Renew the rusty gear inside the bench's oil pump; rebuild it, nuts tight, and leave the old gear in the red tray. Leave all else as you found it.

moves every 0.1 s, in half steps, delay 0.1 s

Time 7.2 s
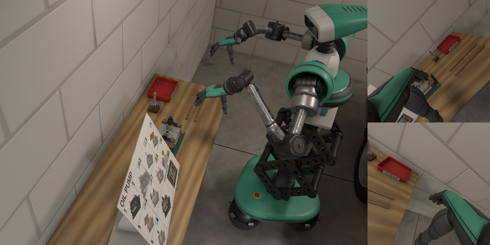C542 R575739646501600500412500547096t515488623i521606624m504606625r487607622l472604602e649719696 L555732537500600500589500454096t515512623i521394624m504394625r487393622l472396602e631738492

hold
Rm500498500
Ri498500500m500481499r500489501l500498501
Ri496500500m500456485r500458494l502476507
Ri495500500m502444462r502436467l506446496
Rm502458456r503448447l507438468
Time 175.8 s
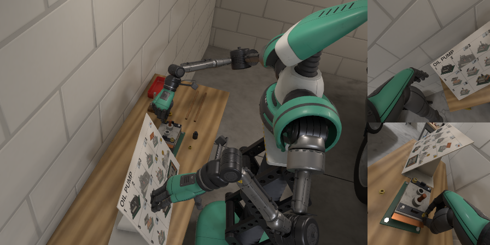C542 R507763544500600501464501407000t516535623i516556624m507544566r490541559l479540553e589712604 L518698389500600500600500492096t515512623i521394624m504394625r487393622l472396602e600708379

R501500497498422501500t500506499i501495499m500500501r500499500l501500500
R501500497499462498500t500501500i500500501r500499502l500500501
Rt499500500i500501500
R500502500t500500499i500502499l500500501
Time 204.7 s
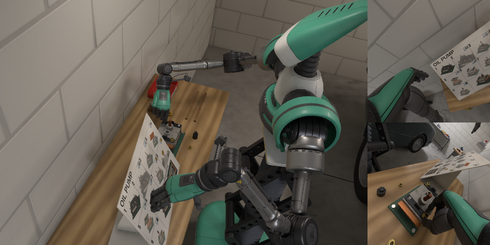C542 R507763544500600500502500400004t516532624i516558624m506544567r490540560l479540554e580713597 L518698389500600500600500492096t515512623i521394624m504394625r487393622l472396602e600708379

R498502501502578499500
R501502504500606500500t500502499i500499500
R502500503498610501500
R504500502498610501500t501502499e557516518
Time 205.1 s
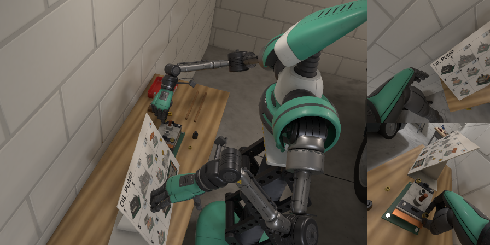C542 R507763544501600502458502409004t515532624i516559624m506544567r490540560l479540554e588714603 L518698389500600500600500492096t515512623i521394624m504394625r487393622l472396602e600708379

R501500502501608502500t501500500i499502500m500500507r500500506l500499505
R500498500501578502500t501507499i500495499m500499506r500500505l500499504
Rt501514496i502488496m500500502r500501501l500500501
R498500501t502518494i503484494m500500497r500500497l501501498
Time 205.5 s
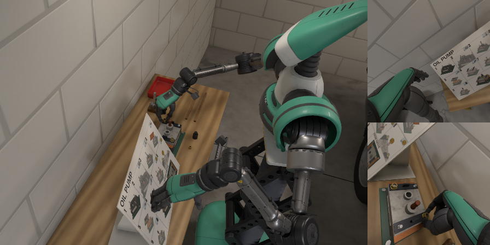C542 R507762544501600501410501457004t515533624i516560624m507543572r490540564l479539558e597718604 L518698389500600500600500492096t515512623i521394624m504394625r487393622l472396602e600708379

R498500501500496500500r500500497
R499500498500464500500t502518494m500500497r500500497l501501498
R499502498500424500500i502486495m500500497r500500497l500500498
R499502498500398500500m500500497l500500498
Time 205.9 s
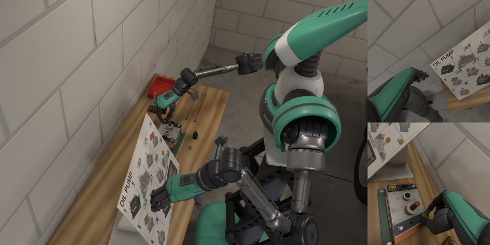C542 R507762545500600501413501452001t515534623i517557624m507544569r490540561l479540555e597718604 L518698389500600500600500492096t515512623i521394624m504394625r487393622l472396602e600708379

R499500498500390500500m500500497r500501497l500500498
R499500496500386500500
R499500496499388498500t501514495i502487495m500500498l500500498
R499500496499420498500t500506498i500495498m499500500r500499500l501500500
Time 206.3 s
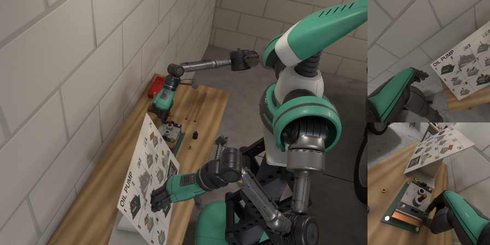C542 R507762544500600502468502405001t516535624i516557624m507544565r491541558l479541553e587713602 L518698389500600500600500492096t515512623i521394624m504394625r487393622l472396602e600708379

R501500497499462498500t499500500i500501500m500500501r500499501l500500501
Rt499499500i500502500
R502502499500502500500i500502500r500500501
R500502500502536499500t500500499i500502500
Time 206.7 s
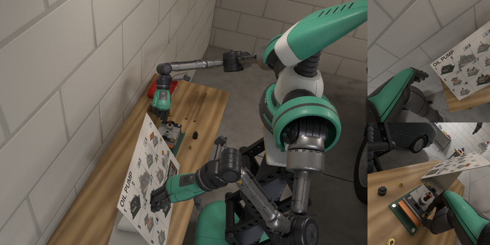C542 R507762544500600501504501400004t516533624i516559624m507544566r491540558l479541553e579712597 L518698389500600500600500492096t515512623i521394624m504394625r487393622l472396602e600708379

R499502503502578499500i500501500
R501500504500604500500
R502500503498610501500
R503500501498612501500
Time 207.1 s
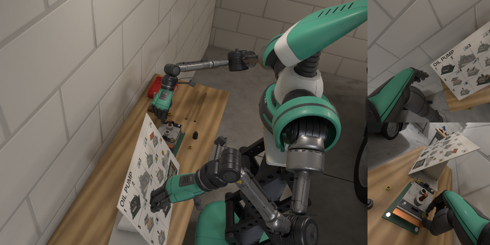C542 R507763544501600502460502408005t516532623i516560624m507544566r491540559l478541553e588714603 L518698389500600500600500492096t515512623i521394624m504394625r487393622l472396602e600708379

R501498502501608502500t499499501i499503501m499500508r499500507l500498506e542522502
R498498501499576503500t500506499i500495499m499500507r499500506l501499505
Rt500510497i501491497m500500503r500501502l500500502
R498500501500508500500t501511497i502489497m500500497r500501497l501501498
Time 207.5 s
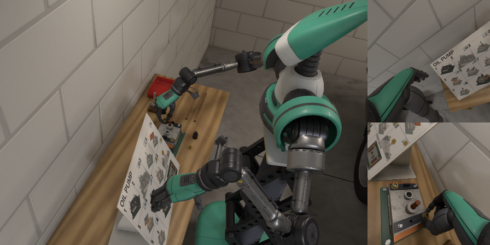C542 R507762545500600500411501455005t516532624i516561625m506543572r490540564l479539558e597717605 L518697389500600500600500492096t515512623i521394624m504394625r487393622l472396602e600708379

R500500500502498499500t501512497i501491497
R499500498502464499500t501513496i501491497m500500497r500500497l500500498
R499500498502422499500t501514496i501489496m500500497r500500497l500500498
R499500498500398500500t501515495i502488496m500500497l500500498
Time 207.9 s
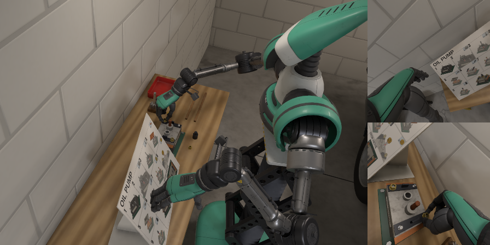C542 R507762545501600501413501450001t515534623i516557624m506544569r490541561l479540556e596716605 L518698389500600500600500492096t515512623i521394624m504394625r487393622l472396602e600708380

R499500498498390501500t501516495i502486495m500500497r500501498l500501498
R501500497497388499500t502518494i503485494m500500497r500501498l500501498
R501500497499388498500t501515495i502487495
R501500497500420500500t500506498i501495498m500500501r500499500l500499500
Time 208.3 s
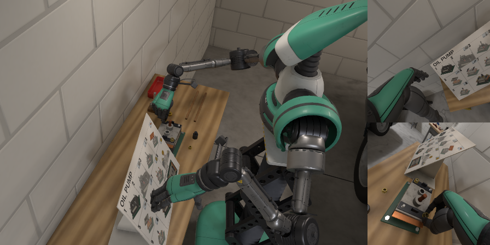C542 R507762544500600501470501405001t516535624i516557624m506544565r490541558l478541553e586713602 L518698389500600500600500492096t515512623i521394624m504394625r487393622l472396602e600708380

R501500497500462500500t500499500i499500500r500499501l500499501
Rt500499500i500502500
Rt500499500
Rt499500500i500501500
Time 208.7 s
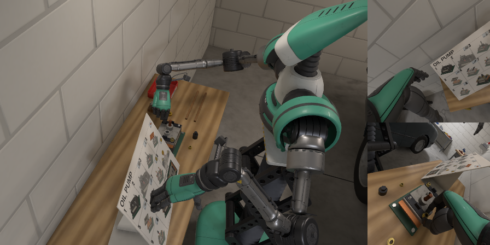C542 R507762544500600501505501400004t516532624i516558624m506544566r490540558l478540553e579712597 L518698389500600500600500492096t515512623i521394624m504394625r487393622l472396602e600708380

hold
hold
R500500500500540500500t500501499
R498502501500582500500
R502502503500604500500
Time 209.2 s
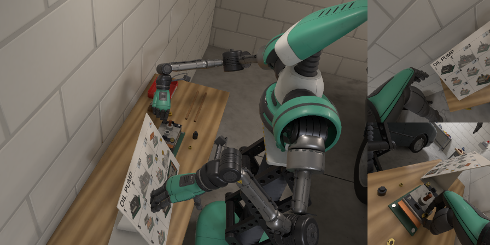C542 R507763544500600501496501400005t516531624i516559624m506544566r490541558l478540553e581712598 L518698389500600500600500492096t515512623i521394624m504394625r487393622l472396602e600708380

R502500503498606501500
R501498502498606501500
R500498500498598501500t500501500m500500508r500500507l501499506
R500498500498564501500t501508498i501493498m500500506r500500506l501499505
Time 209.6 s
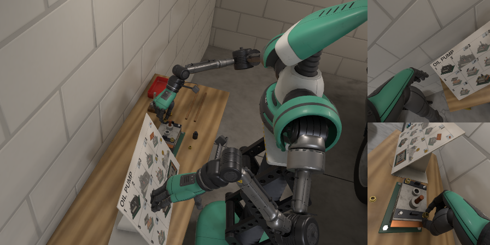C542 R507763545501600501430501428005t515532623i516560625m506544566r490541558l478540553e593713606 L518697389500600500600500492096t515512623i521394624m504394625r487393622l472396602e600708380

Rt501515496i502486495m500500502r500501502l501500501
Rt502518494i503485494m500500497r500500497
R500500500502492499500
R499500498502458499500i502486495m500500497r500500497l500500498
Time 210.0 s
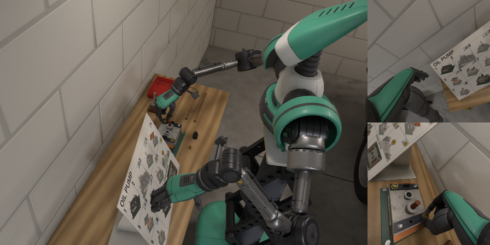C542 R507762545500600500413500451001t515534623i516557624m507544570r490541562l479540556e596715606 L518698389500600500600500492096t515512623i521394624m504394625r487393622l472396602e600708379

R499502498502420499500m500500497r500500497l500501498
R499502498500398500500m500500497l500501498
R499502498498392501500m500500497r499501497l500501498
R501502497498392501500
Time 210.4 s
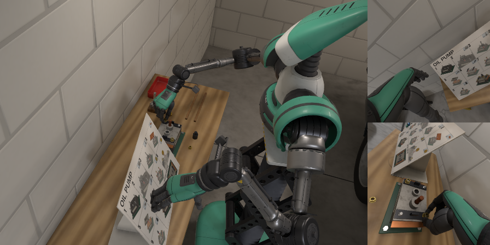C542 R507762544501600502444502417001t516534623i516557624m507544566r491540559l479540554e591712606 L518698389500600500600500492096t515512623i521394624m504394625r487393622l472396602e600708380

R501500497499398498500t501513496i502490496l500500499
R501500497499432498500t500504499i501496499m500500501r500500501
R499500498500470500500t500499500i500501500r501499501l500500501
hold
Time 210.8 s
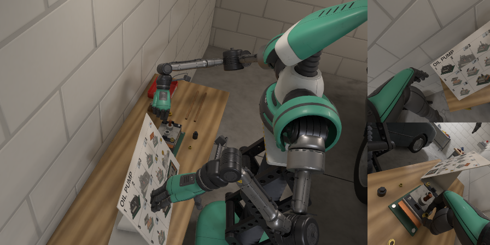C542 R507762544501600500506500400002t517533624i516556624m507544565r490541557l478541552e579711597 L518698389500600500600500492096t515512623i521394624m504394625r487393622l472396602e600708380

R500502500502506499500t499499500i499502500
R500502500502544499500
R499502503500584500500
R501500504500606500500t499501499
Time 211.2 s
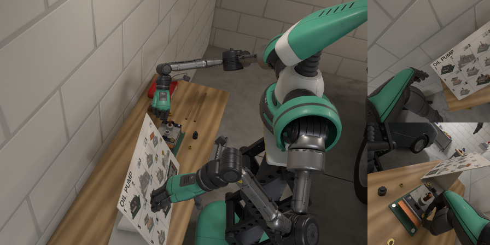C542 R507763544501600501497501400005t516531624i516558624m507544566r491540558l478541553e580711598 L518698389500600500600500492096t515512623i521394624m504394625r487393622l472396602e600708380

R502500503500610500500
R502498503498610501500t500502499
R501498502499604503500t500498501i500503501m499500509r499500508l501498506
R500498500499568503500t500504500i500497499m499500508r499500507
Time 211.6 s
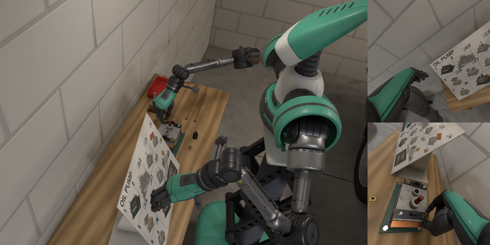C542 R507763545501600501430502429005t515531623i516560624m507544566r491540558l478541553e593712607 L518698389500600500600500492096t515512623i521394624m504394625r487393622l472396602e600708380

Rt501511497i502489496m500500503r499501503l501499502
Rt502519494i503482493m500500497r500500497l501500497
R498500501502496499500r500500497l501500497
R500500500502462499500i502487495m500500497r500500497l501500498
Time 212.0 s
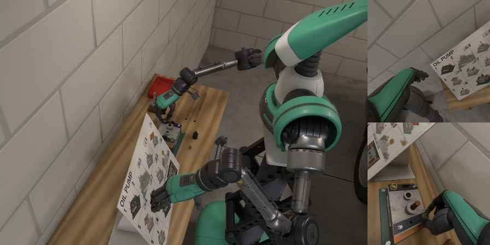C542 R507762544500600500412500453002t515533623i516557623m506543571r490541563l479539557e596714607 L518698389500600500600500492096t515512623i521394624m504394625r487393622l472396602e600708379

R499502498500422500500m500500497r500500497l500500498
R499502498500396500500m500500497l500500498
R499500498499390498500m500500497r500501497l500500498
R501500497499388498500
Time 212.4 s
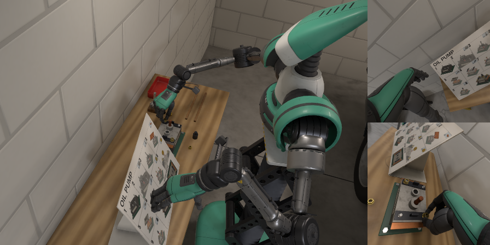C542 R507762544500600502441502420001t516534623i516557624m506544567r490540559l479539554e591711607 L518698389500600500600500492096t515512623i521394624m504394625r487393622l472396602e600708379

R501500497497392499500t501512496i502489496m500500498l500501499
R501500497497426499500t500505499i501496499m500500501r500499500
R501500497500466500500t499500500i500501500r500499501l500500501
Rt499499500
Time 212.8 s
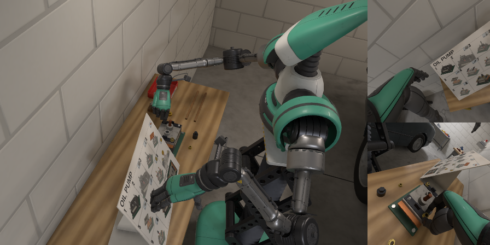C542 R507762544501600501505500400002t517534623i516557624m506544565r490541558l479540552e579710598 L518698389500600500600500492096t515512623i521394624m504394625r487393622l472396602e600708380

R500502500500502500500
R498502501499540498500
R499502503500582500500
R502500503500606500500
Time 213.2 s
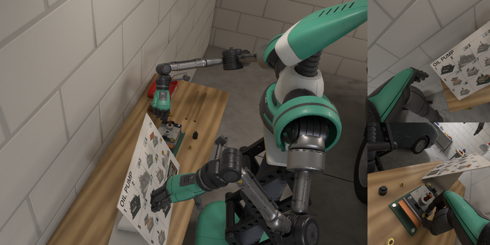C542 R507763544501600501499501400004t516531624i516558624m506544567r490540559l478539554e580710599 L518698389500600500600500492096t515512623i521394624m504394625r487393622l472396602e600708380

R502500503500610500500
R501500502500610500500t501502500e556520521
R501500502498606501500t500500501i499503501m500500507r500500507l500500506e548536500
R500498500499574503500t500507498i500496499m500500506r500500506l501500505
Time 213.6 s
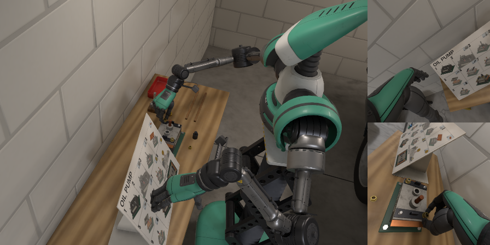C542 R507762545501600501431502427005t515532624i516559624m506544567r490540559l478539554e592712607 L518697389500600500600500492096t515512623i521394624m504394625r487393622l472396602e600708379

Rt501508498i501494498m500500502r500501502l501500502
Rt501505499i501496499m500500498l500501498
R500500500500496500500t501507498i501497499m500500497l500500498
R499502498500464500500t501508498i500496499m500500498r500501498l500501498
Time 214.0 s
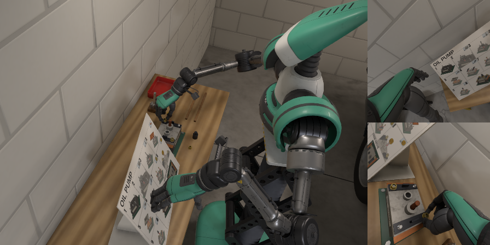C542 R507762545500600501412500453003t515533624i516558624m507544571r490541563l479539557e596716606 L518698389500600500600500492096t515512623i521394624m504394625r487393622l472396602e600708379

R499502498502424499500t501509498i501495499m500500498
R499500498502400499500t501510497i501493498m500500498r499501498l500501498
R499502496499392498500t501511497i502492498m500500498r499500498
R499502496497388499500t500512496i501489496m500501498l500500498
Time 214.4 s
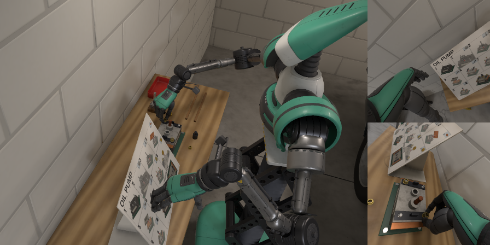C542 R507762545501600502439502421002t516534624i516558624m507544568r490541561l479541555e591712606 L518697389500600500600500492096t515512623i521394624m504394625r487393622l472396602e600708379

R501500494497390499500t501511497i501491497r500500499
R502500496500422500500t500505499i500497499m499500500l501500500
R501500497500464500500t500500499i500501500m500499501r500500501l500500501
Rt500499499i500502500r500500501
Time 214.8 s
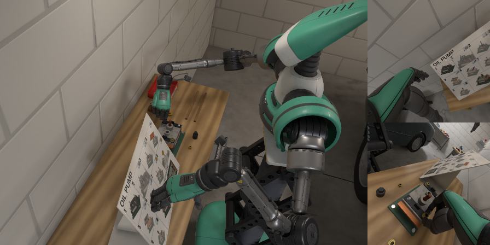C542 R507762544500600501504501400002t516533624i516557624m506544567r490541559l478541553e579711598 L518698389500600500600500492096t515512623i521394624m504394625r487393622l472396602e600708379

R500502500502498499500i500502500
Ri500502500
Rt500501500
hold
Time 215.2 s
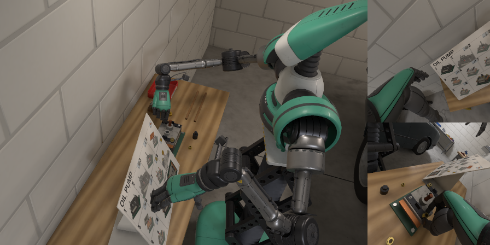C542 R507762544501600501509501400005t516531623i516559624m507544568r490541560l478541554e578711597 L518698389500600500600500492096t515512623i521394624m504394625r487393622l472396602e600708379

hold
R503500501500540500500
R501500502500582500500
R502498503498604501500t500502500
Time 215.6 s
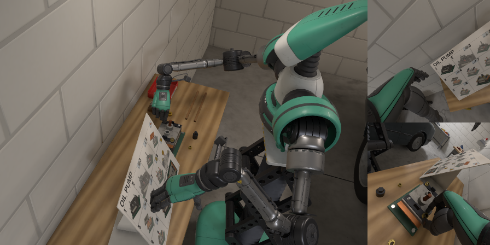C542 R507763544501600502491502400005t515531624i516560624m507544568r490541560l478541554e580711598 L518698389500600500600500492096t515512623i521394624m504394625r487393622l472396602e600708379

R502498503498606501500
R501498502498606501500
R500498500498598501500t500500501i499504501m499500507r500499506l501498505
R500498500499564503500t500506499i500496499m500500506r500499505l501499504
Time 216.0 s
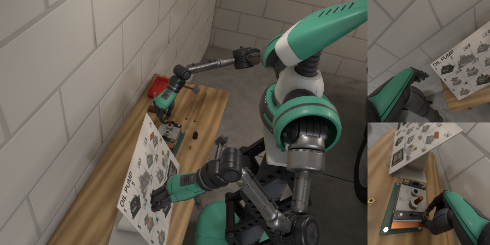C542 R507762544501600501427501432005t515532624i516560624m507543568r490541560l478541554e592712607 L518698389500600500600500492096t515512623i521394624m504394625r487393622l472396602e600708379

Rt501514496i501489497m500500501r500500501l501500501
Rt501508497i501493498m500500497r500500497l501501498
R497500499500492500500t501509497i501494498
R499500498500460500500t501510497i501493498m500500497r500500497l500500498
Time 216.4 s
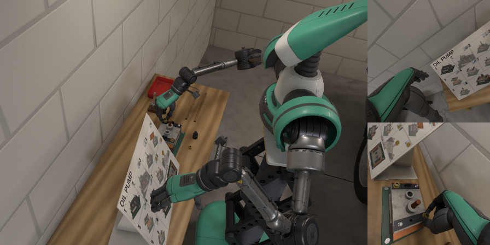C542 R507762545500600501415500447002t515534624i516558624m506543570r490541562l479540556e595713607 L518698389500600500600500492096t515512623i521394624m504394625r487393622l472396602e600708379

R499500498502424499500t501512497i501492498m500500497l500500498
R499500498500402500500i501491497r500501498
R498500497499396498500t501513496i502489496m500501498r500501498l500501498
R499500496499396498500t500515495i502488496m500501498
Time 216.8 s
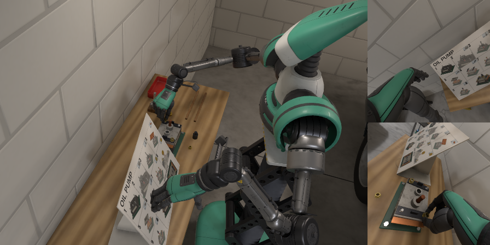C542 R507762544500600501453501412001t516534624i516558624m506543567r490541560l479540554e590711606 L518698389500600500600500492096t515512623i521394624m504394625r487393622l472396602e600708379

R502500496497402499500t500512496i502491497
R501500497498434501500t500504499i501497499m500499500r500500501l500499501
R501500497500470500500t500499500i500501500m500499501
Rt500499500i499502500
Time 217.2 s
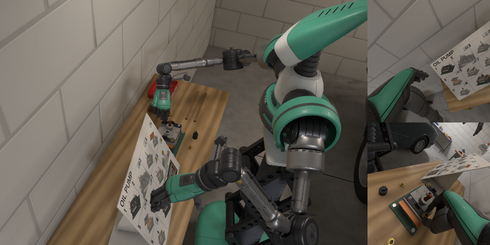C542 R507762544500600500507500400002t517534624i517558624m507544566r490541559l478540554e579710598 L518698389500600500600500492096t515512623i521394624m504394625r487393622l472396602e600708379

R502500499501506497500t499499500i499502500m500500501
R500500500500544500500
R499502503500586500500
R501502504500608500500i500499500
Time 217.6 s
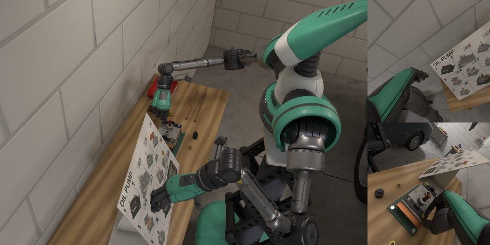C542 R507762544500600501489501401005t516531624i516560624m507544567r490541560l478540554e580711599 L518698389500600500600500492096t515512623i521394624m504394625r487393622l472396602e600708379

R502500503500610500500
R501498502500608500500t501501499i500499500
R500498500498602501500t500503500i500504501m500500507r500499506l501499505
R498498501499568503500t500504499i500499500
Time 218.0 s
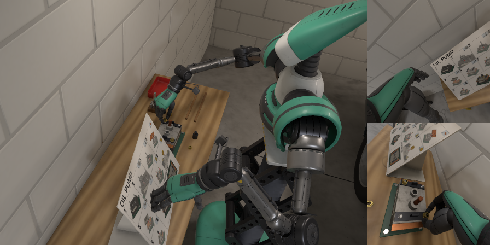C542 R507762545501600501423501436005t516532624i516560625m507544567r490541560l478540554e593711607 L518698389500600500600500492096t515512623i521394624m504394625r487393622l472396602e600708379

R500500500501530502500t500507499i501496499m500500504r500500503l501500503
R500500500500506500500t500507498m500500499r500500499l500501499
R499500498500494500500t500508498i500495499m500500497r500500497
R499500498500462500500t501508498i501494499m500500497r500500497l500500498
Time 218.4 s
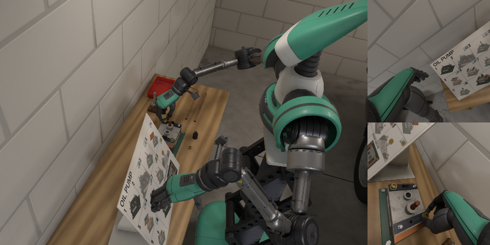C542 R508762545500600500412500453002t515534624i516559624m507543572r490541564l479540558e595713608 L518698389500600500600500492096t515512623i521394624m504394625r487393622l472396602e600708379

R499502498500426500500t501509497i501493498m500500497l500500498
R499502498500400500500t501511497i501492497m500500497r500501498l500501498
R498500497500392500500t501513496i501490496m500500497r500501498l500501498
R499500496500390500500t501513496i501489496r500501498l500501498
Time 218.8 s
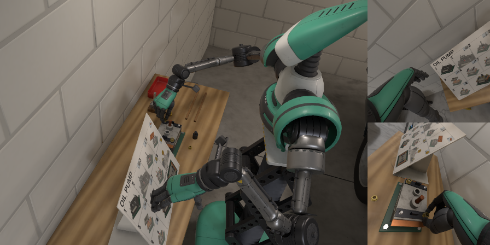C542 R507762544500600501447501415001t515534624i516558624m507544569r490541561l478540555e591710607 L518698389500600500600500492096t515512623i521394624m504394625r487393622l472396602e600708379

R499500496499392498500t501512496i502491497m500500498
R502500496499422498500t500505499i500496499m499500500l501500500
R501500497500462500500t500499500i500501500m500500501r500500501l500500501
Ri500502500
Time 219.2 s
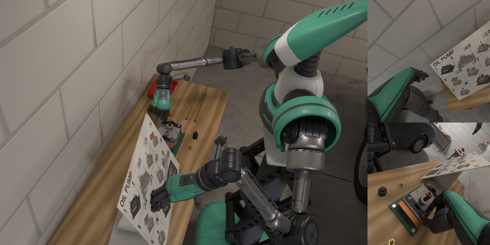C542 R507762544501600500506500400002t516534624i516558624m506544567r490542559l479541554e579710599 L518698389500600500600500492096t515512623i521394624m504394625r487393622l472396602e600708379

R502500499500498500500t500499500i500503500
hold
Rt499500499i499501500
hold
hold
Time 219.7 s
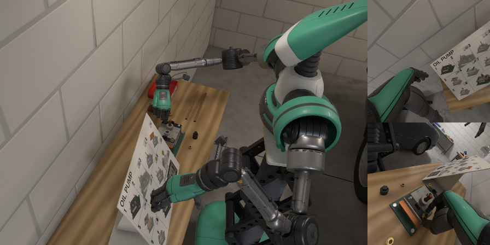C542 R507762544500600500509500400006t516531624i516560624m507544568r490542560l478541555e578709598 L518698389500600500600500492096t515512623i521394624m504394625r487393622l472396602e600708379

R501502502502542499500
R501502502502586499500
R502500503500608500500
R501498502499608503500t500502500
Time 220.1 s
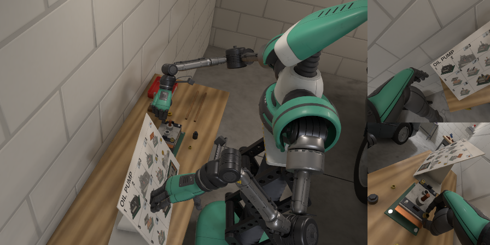C542 R507763544501600502472502404006t515531624i516560624m507544568r490542560l478541555e583710602 L518698389500600500600500492096t515512623i521394624m504394625r487393622l472396602e600708379

R501498502499606503500
R500498500498600501500t500500501i499504501m499500506r500499506l501498505
R497498499498568501500t500502500i500499500r500499505
Rt501506499i501495499m500500503r500499503l501499502
